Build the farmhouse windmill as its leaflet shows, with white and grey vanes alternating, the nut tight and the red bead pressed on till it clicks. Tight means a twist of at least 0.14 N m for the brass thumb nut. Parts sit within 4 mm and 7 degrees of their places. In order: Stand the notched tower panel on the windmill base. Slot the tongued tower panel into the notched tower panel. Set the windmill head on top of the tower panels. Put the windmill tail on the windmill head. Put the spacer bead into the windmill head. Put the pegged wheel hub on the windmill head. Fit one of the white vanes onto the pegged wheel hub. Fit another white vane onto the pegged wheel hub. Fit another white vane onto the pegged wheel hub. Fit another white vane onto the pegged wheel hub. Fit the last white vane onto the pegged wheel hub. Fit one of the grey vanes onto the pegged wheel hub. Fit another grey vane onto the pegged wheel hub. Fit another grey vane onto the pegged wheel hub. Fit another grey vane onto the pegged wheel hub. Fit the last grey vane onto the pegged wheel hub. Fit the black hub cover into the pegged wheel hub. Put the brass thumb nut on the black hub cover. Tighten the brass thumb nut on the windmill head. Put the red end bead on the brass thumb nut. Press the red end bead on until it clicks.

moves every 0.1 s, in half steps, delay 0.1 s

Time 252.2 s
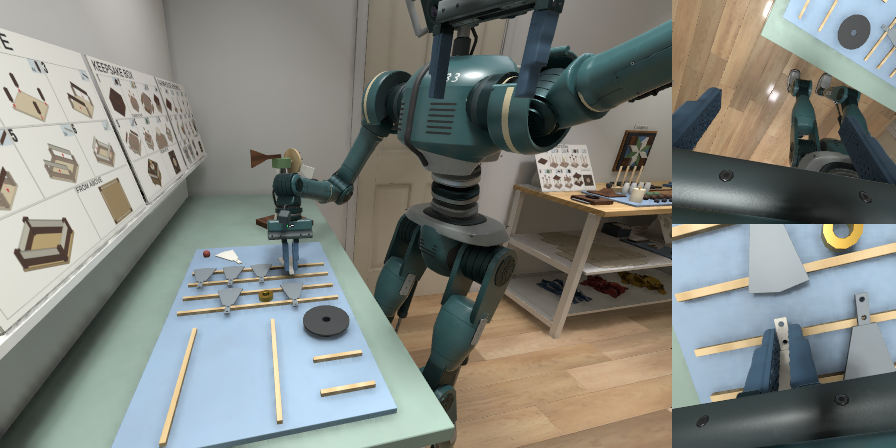C521 R473603430507596472403499474011e502568510 L538500349500600500452500588110e605473327

R549452601472476501500
R555456603470476505500
R555460601472476507500
R551462595476478511500e570410632
R546464585478480513500e585418606
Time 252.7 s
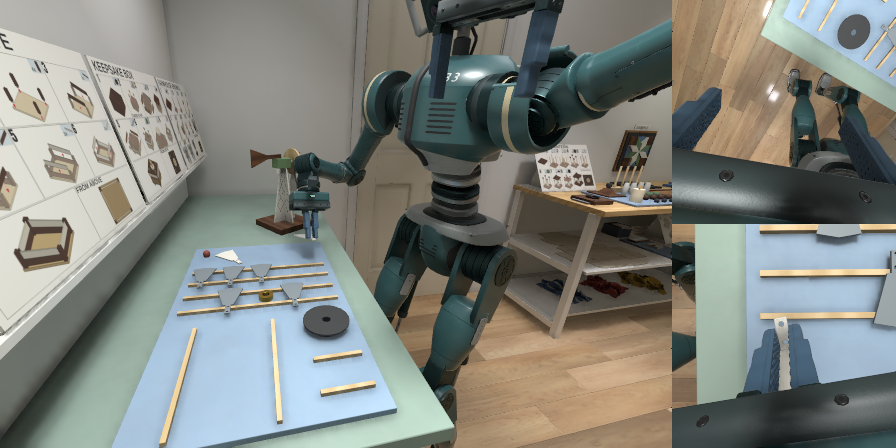C521 R485591456512587451411488457011e516557546 L538500349500600500452500588110e605473327

R546464585476480515500e634454558
R549466593476480519500e673474519
R551466601477480523500e680462501
R549464607477480529500e673470467
R543462611477480533500e660498428
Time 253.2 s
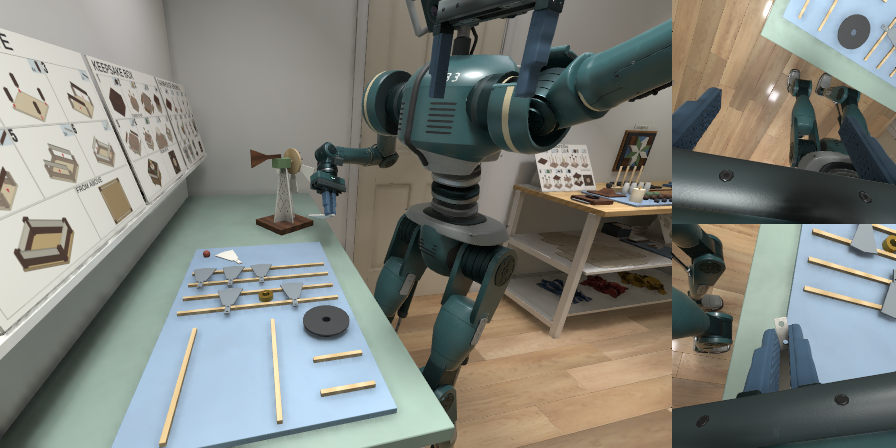C521 R496582478510577437422467447010e552543560 L538500349500600500452500588110e605473327

R541462613477480539500e625520403
R535462611477480543500e582512422
R525460615477480549500e549496457
R511456618480482557500e522492483
R495456616484486562500e500504496
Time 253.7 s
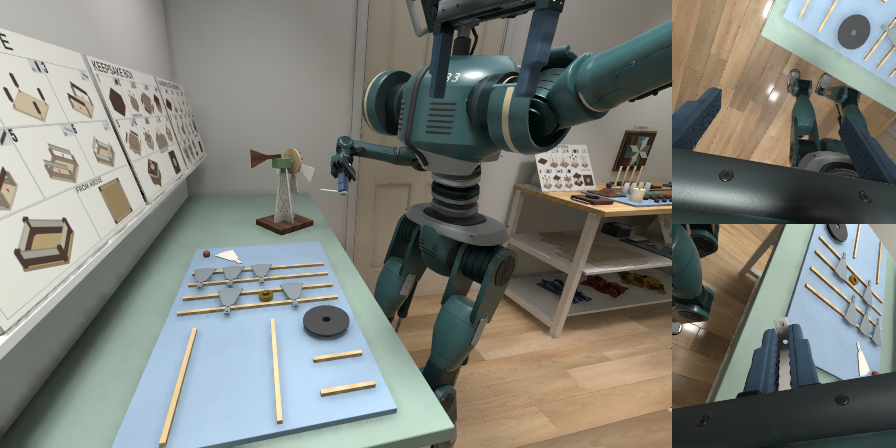C521 R506570510497561421454429447010e581543543 L538500349500600500452500588110e605473327

R479456611488488566500e482506512
R461456605490492568500e465512525
R443456600494496570500
R426456592498500572500
R412458584502502570500
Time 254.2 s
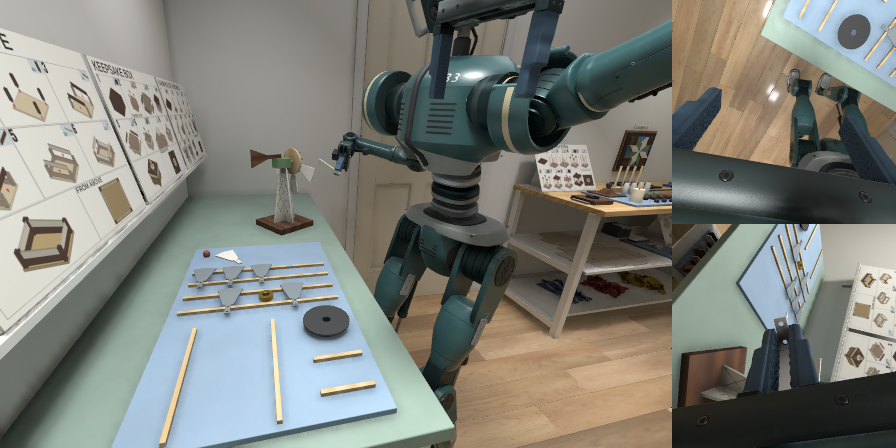C521 R500559537477545414503411454010e575545547 L538500349500600500452500588110e605473327

R400458577506506570500e423514534
R390460567508508566500e423504534
R385462555510512560500e417510524
R397470533507512546500e424516512
R426484498505508524500
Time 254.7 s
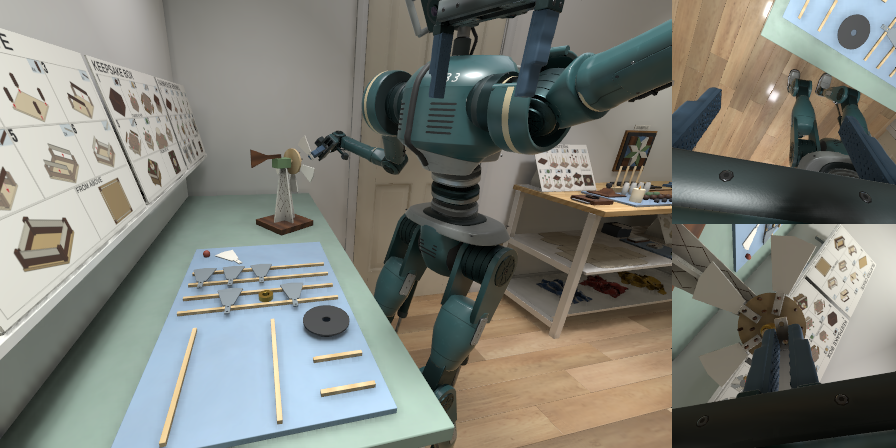C521 R471547557451523416556434449010e553550555 L538500349500600500452500588110e605473327

R453494477
R471498473500500502500
R484500482
R492502492
hold
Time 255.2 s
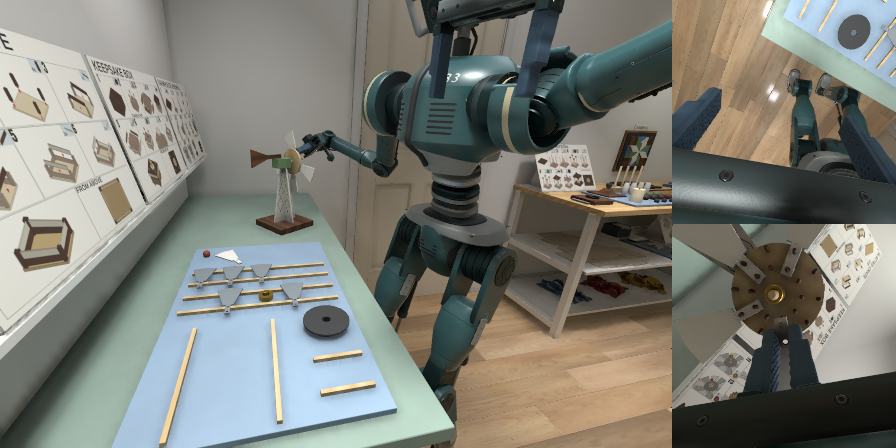C521 R459544554446518418561442447010e546552554 L538500349500600500452500588110e605473327

hold
R500500498
R496500496
R494500494500498498500
R492498492
R494500492
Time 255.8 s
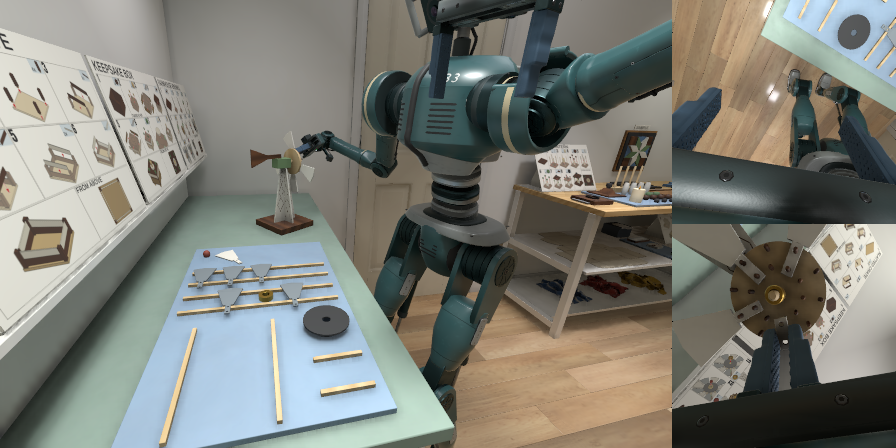C521 R458544553447519418561441447010e545553554 L538500349500600500452500588110e605473327

R494500494
R496500496
R496500496
R496500496
R496500496
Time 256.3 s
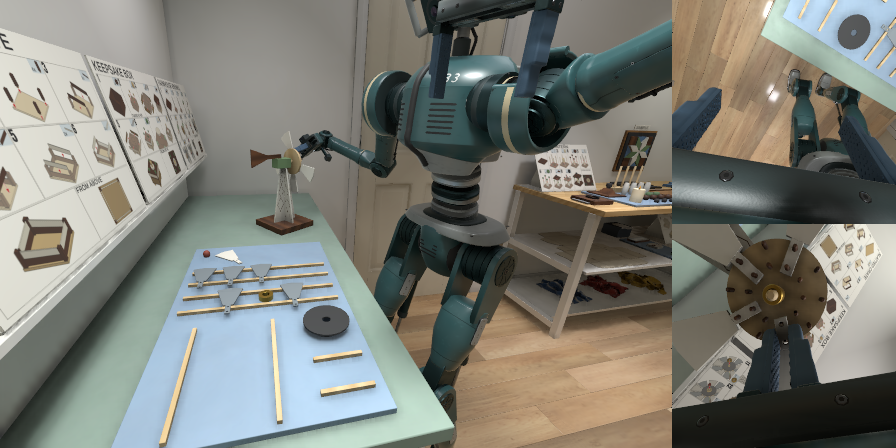C521 R456544551447519417561441447010e544553554 L538500349500600500452500588110e605473327

hold
R498500498
hold
hold
hold
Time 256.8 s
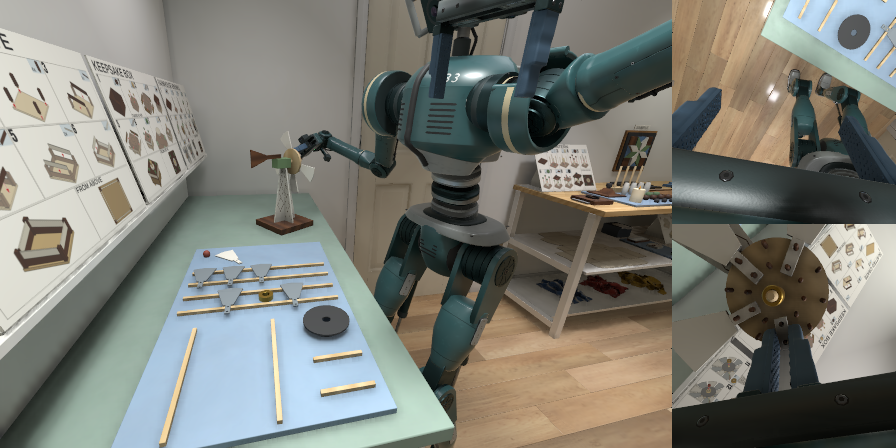C521 R456544551447519417561441447010e544553554 L538500349500600500452500588110e605473327

hold
R498500498
R496500496
R494500494
R492500492498500498500
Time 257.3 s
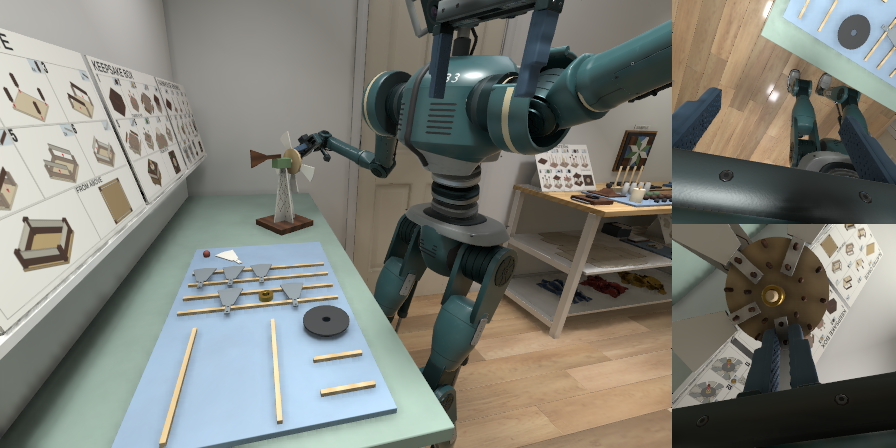C521 R455544550447519417561441447010e544553554 L538500349500600500452500588110e605473327

R490502496488498488500
R490506502477498477500
R492510506469498467500
R494514506467498465500
R492514506467498465500
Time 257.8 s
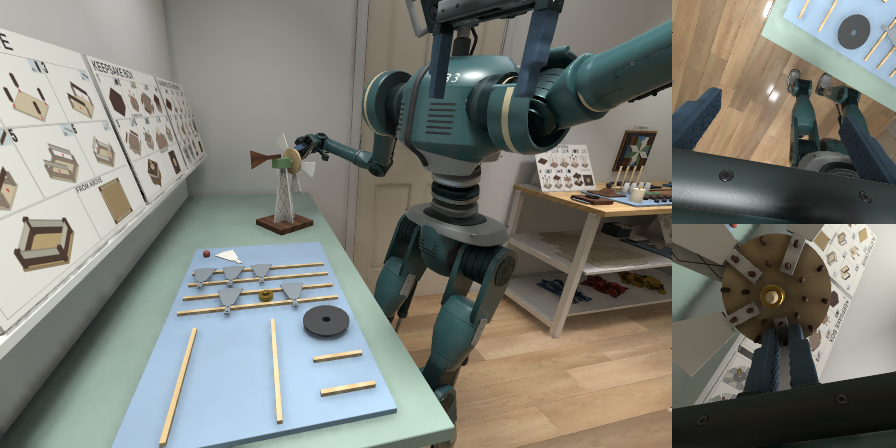C521 R453545550450516415554429455010e541552555 L538500349500600500452500588110e605473327

R492512504469498465500e490488510
R496510504473500471500
R498508504481500478500
R498506500490500490500
R498502500496500496510
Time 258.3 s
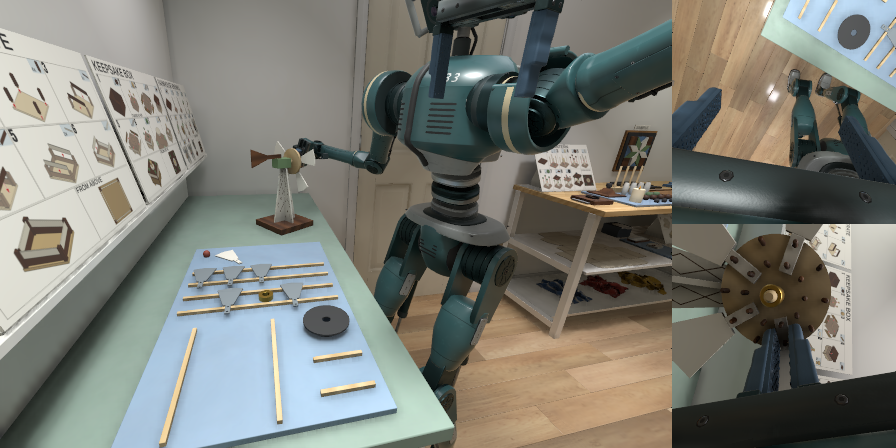C521 R452549551454506411527406480010e538550557 L538500349500600500452500588110e605473327

R500500500500500500507
hold
R500500500500500500500
R502500502
R508500508
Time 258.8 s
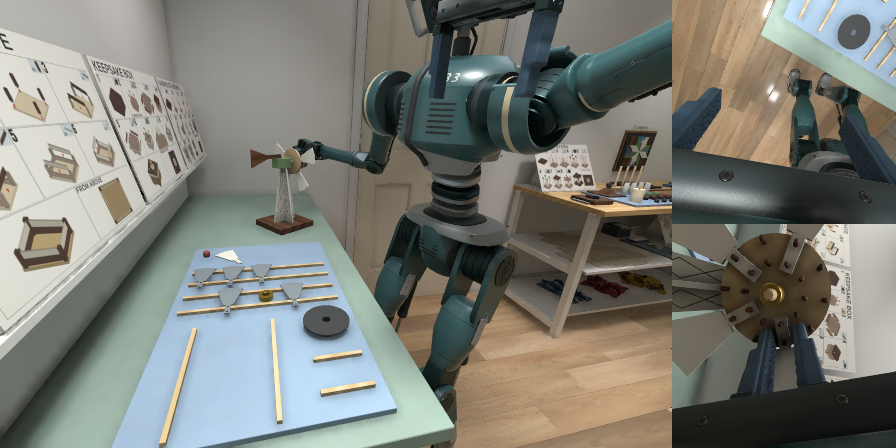C521 R452549551454505411526405481017e538550557 L538500349500600500452500588110e605473327

R516500516500500500505
R527502523
R541508525502500498500
R570520506506502492500
R600534481508504486500
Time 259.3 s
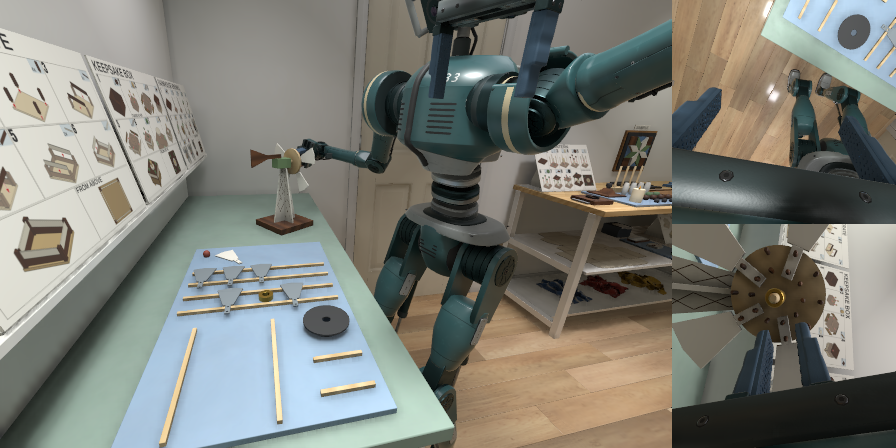C521 R457550556454506411525405481022e541549558 L538500349500600500452500588110e605473327

R611542463510504482500e617502461
R607546451511504480500e615492453
R600552437513504476500
R590556426513504474500
R574558414515502474500
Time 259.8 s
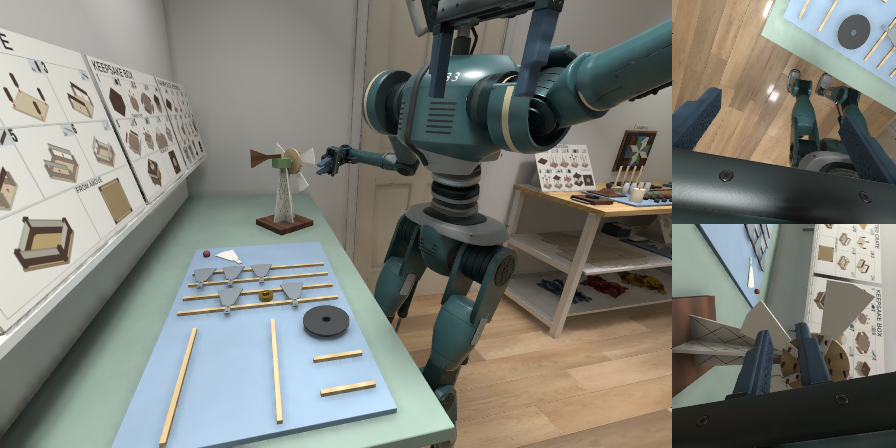C521 R485561546453523415507405470022e570549546 L538500349500600500452500588110e605473327

R559560404515502472500e568500424
R541562395517502470500e548514419
R521560389517502470500e534512427
R503556386517502470500e521508447
R489554386517502470500e505512464
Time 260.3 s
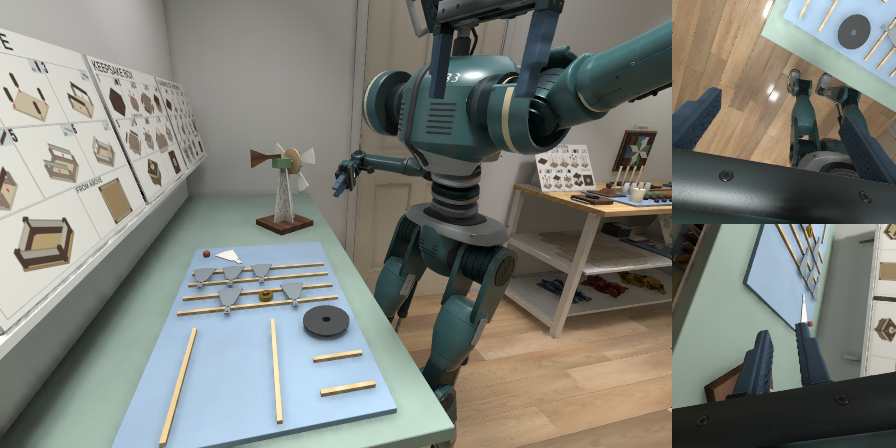C521 R499577520459547422482412456022e587550527 L538500349500600500452500588110e605473327

R473550391519502471500e483526478
R459546391519502471500e460540489
R447542395519502471500e434552506
R439538402519502471500e408562512
R430534408519502473500e382570501
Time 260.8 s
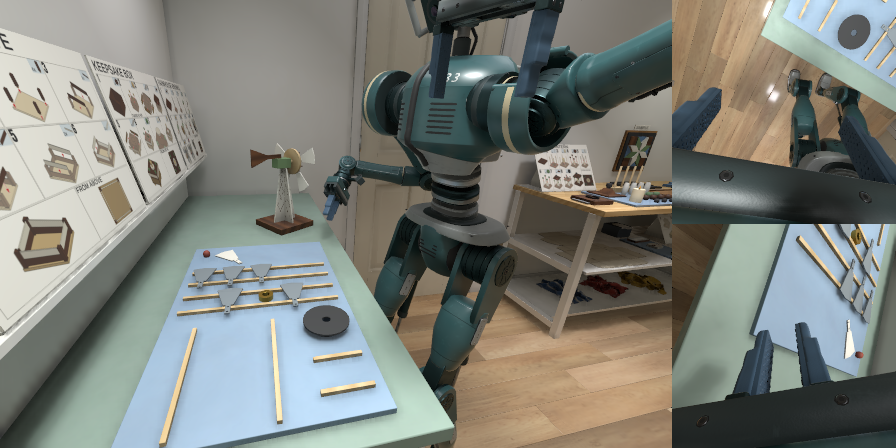C521 R493589493472567432461427444022e581558521 L538500349500600500452500588110e605473327

R422530412521502473500e361570482
R416526418523502473500e345562466
R410522426523502473500e341544456
R404516433523502475500e337526448
R398512439523502475500
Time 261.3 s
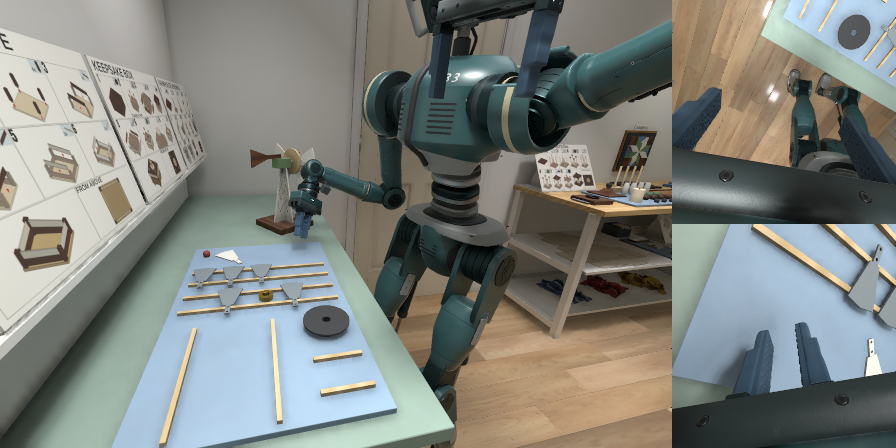C521 R471598467491586449443454432022e544574515 L538500349500600500452500588110e605473327

R393506447523502475500
R389500457525504477500
R387494469527504479500
R389492477525502479500
R412504484522502483500
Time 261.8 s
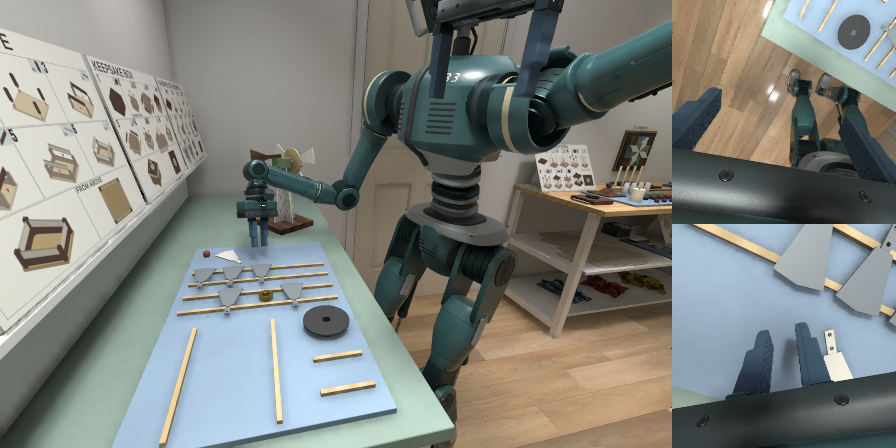C521 R443600454511595471434485426022e502569498 L538500349500600500452500588110e605473327

R444520490516502490500
R474528491
R494528492
R504520496500500502500
hold
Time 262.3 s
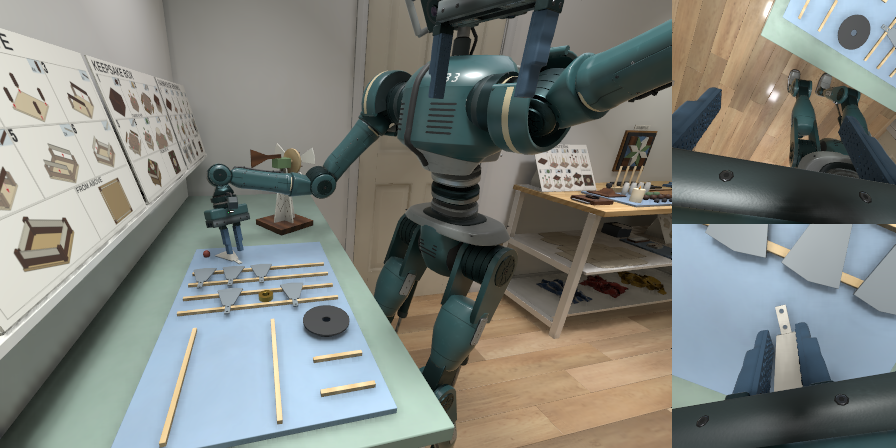C521 R429604451520597483433500426022e486559490 L538500349500600500452500588110e605473327

hold
hold
R500510498
R502520496
R504524494
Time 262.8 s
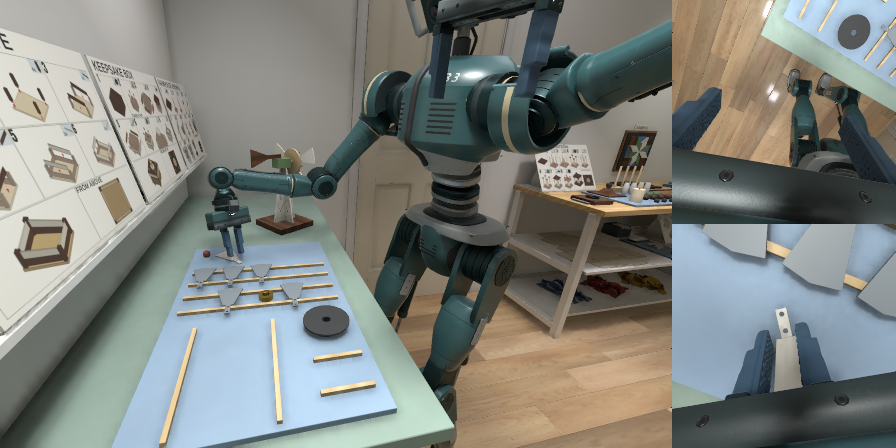C521 R429606451519597483433500426022e487559490 L538500349500600500452500588110e605473327

R504520496
R502512498
R500504500500500500478
hold
hold
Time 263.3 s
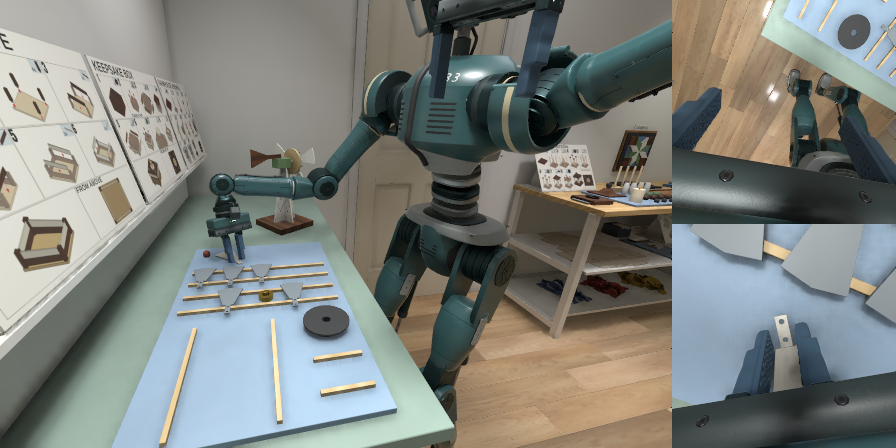C521 R430610450519597483433500426022e488560489 L538500349500600500452500588110e605473327

hold
hold
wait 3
R500500500
R500486500
R500470500
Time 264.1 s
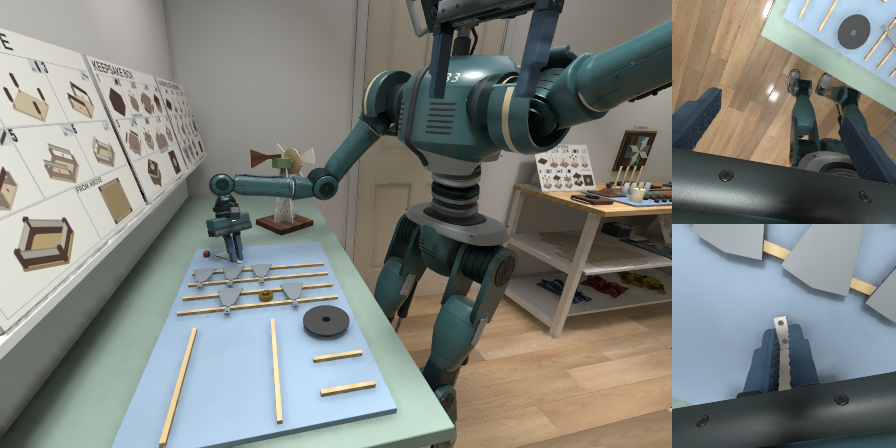C521 R430610450519597483433500426010e488560489 L538500349500600500452500588110e605473327

R500474500
hold
hold
R500500500
R504496498
R520486485492494500500
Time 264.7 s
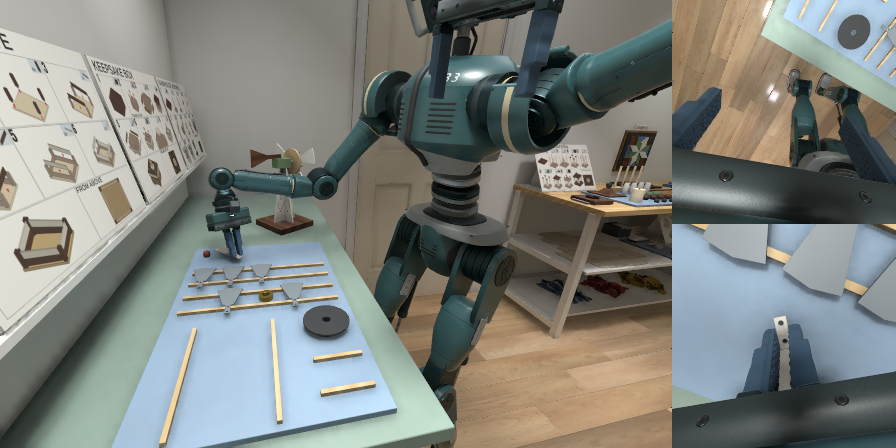C521 R430606450519597483433500426010e487559490 L538500349500600500452500588110e605473327

R541472471480484501500
R575456460468474503500
R599446457458468505500e561542536
R615448469452466503500e562538576
R624454487450466503500e561526604
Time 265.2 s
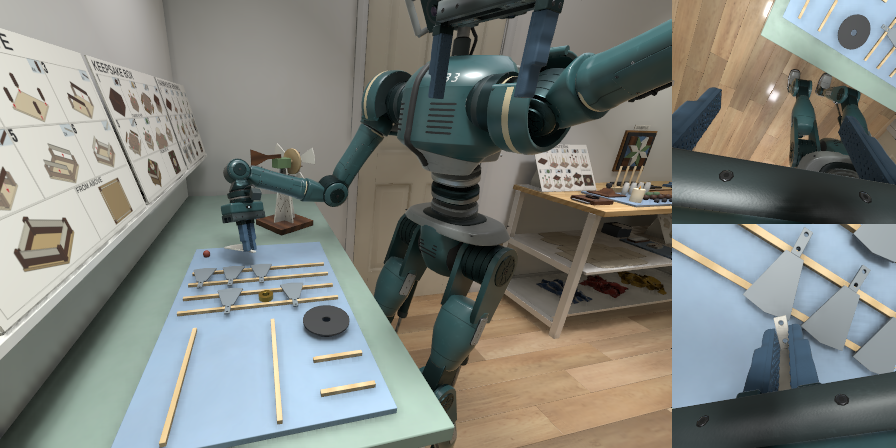C521 R445597442521592465446481418010e498567493 L538500349500600500452500588110e605473327

R628466507448470503500e573516626
R627476527448474503500e593512618
R619486547452480505500
R612494563454486509500
R600502577458490513500
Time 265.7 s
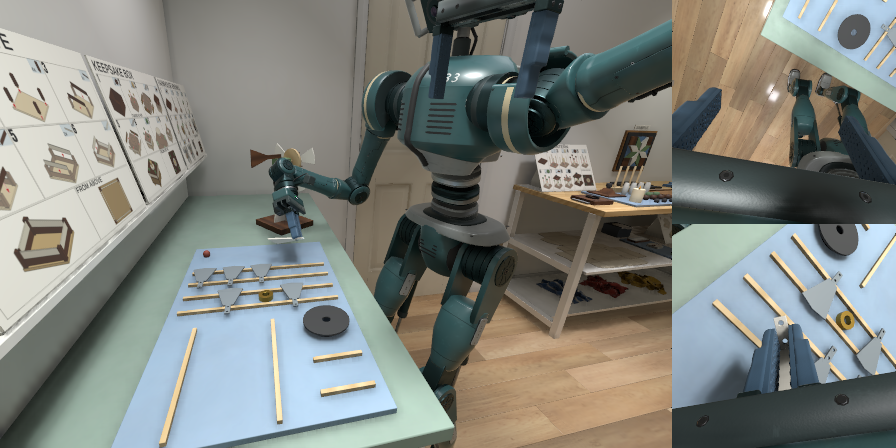C521 R477588446529570435469443424010e520572522 L538500349500600500452500588110e605473327

R586508588464496517500e650464560
R575510598471500521500e649452546
R565510604475504525500e639442532
R553506611479508531500e624444511
R543504619483510534500e608448495
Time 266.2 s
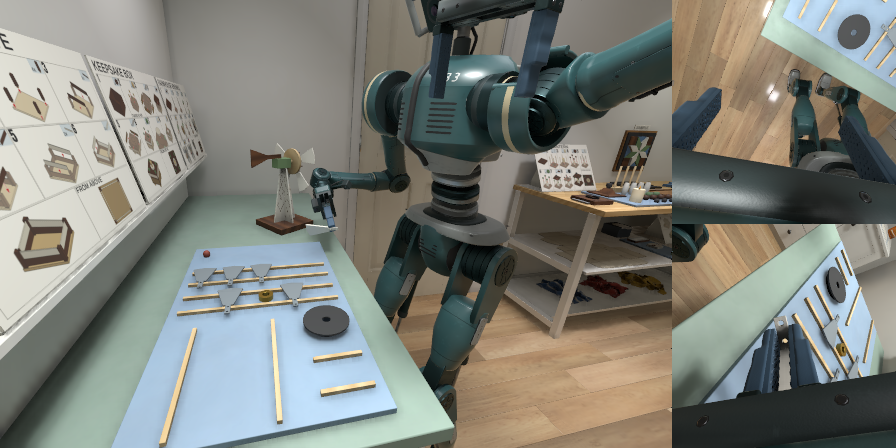C521 R499589470521550416483417446010e559561538 L538500349500600500452500588110e605473327

R533498623489510538500e586452492
R521492625493512542500e564456492
R505482626497512546500e544466495
R493474626501512550500
R479464625507510556500
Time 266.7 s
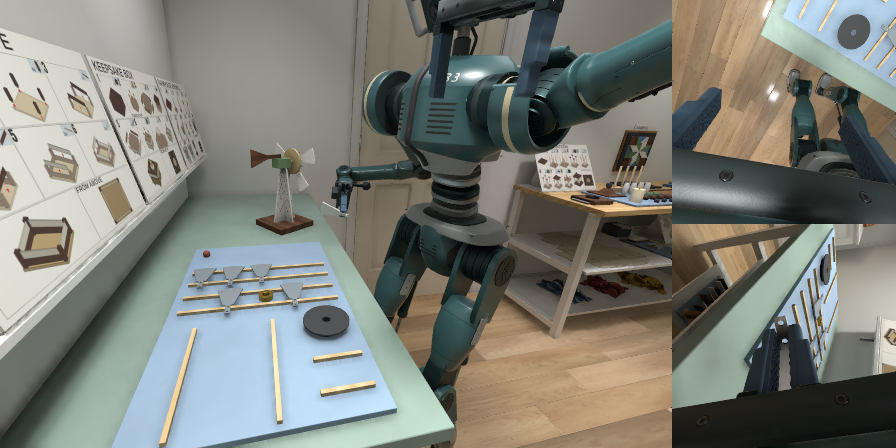C521 R506587503495544411511411455010e581549537 L538500349500600500452500588110e605473327

R467454621512510558500
R455444613514510560500
R445436606518508562500
R435428596520508563500
R426422588522506563500
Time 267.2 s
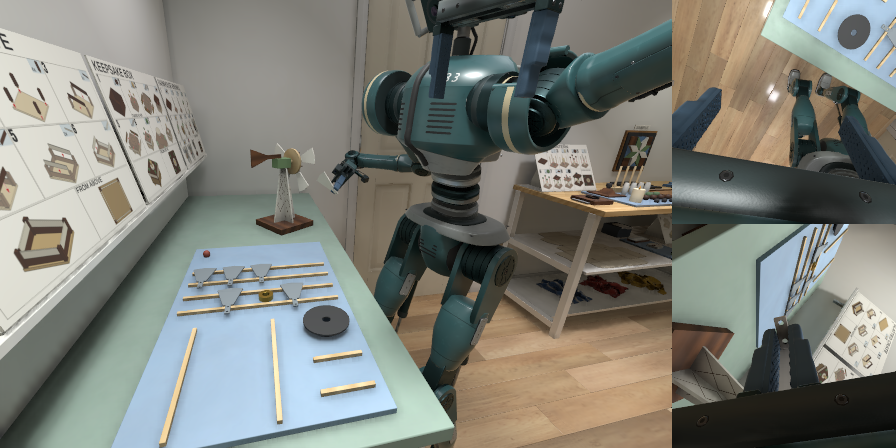C521 R498575531467543416547429447010e579548540 L538500349500600500452500588110e605473327

R420416578522506565500
R418410566524506563500
R415406554524504563500
R415410542522504559500
R430440510513502538500
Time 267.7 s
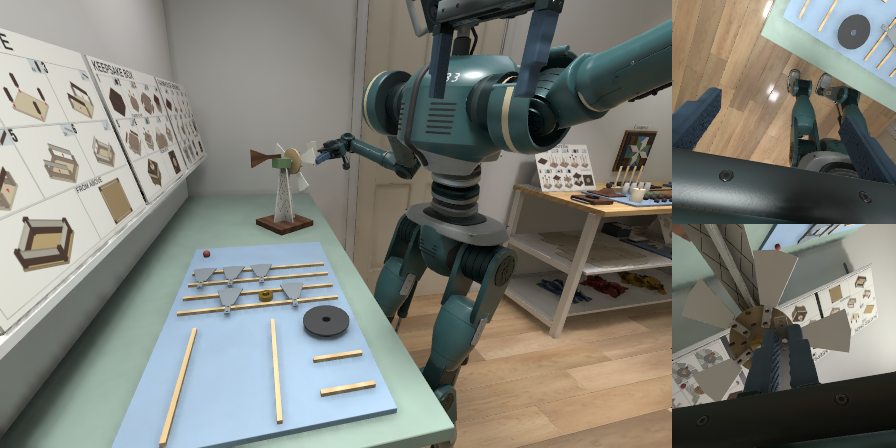C521 R476550553440530426574484434010e564552547 L538500349500600500452500588110e605473327

R449474479504502514500
R467494471
R479500477
R490500488500500500500
R496500496
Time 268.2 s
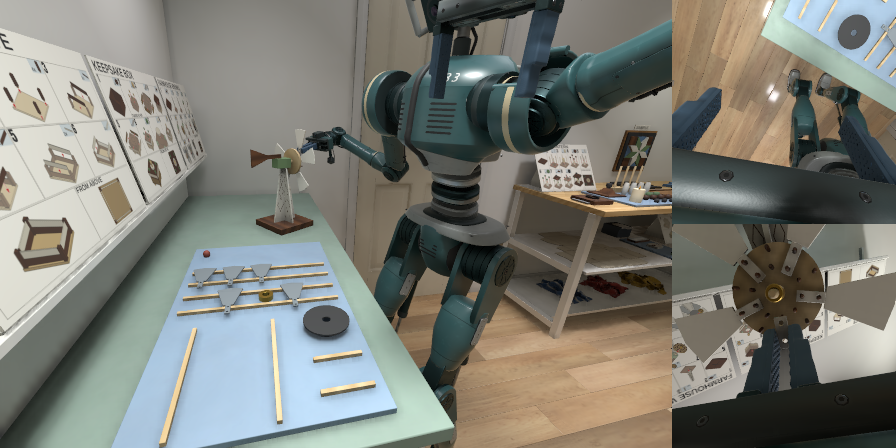C521 R464542551435523428574501433010e556555548 L538500349500600500452500588110e605473327

R500500500
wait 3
R498500498
R496500496
R492500494498502498500
R490500492
